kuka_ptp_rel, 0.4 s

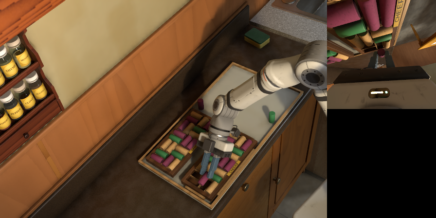R joints -19 21 121 60 56 63, 426 294 978, -22 68 -70, -97 -12 19, 21. Torso joints 475. Base. Camera -170 787 2174, 56 -36 -74, -66 -74 -14

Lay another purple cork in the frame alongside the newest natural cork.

PTP_REL {A1 0.02, A2 0.31, A3 0.02, A4 0.61, A5 0.32, A6 -0.52}
GRIP(14.8)
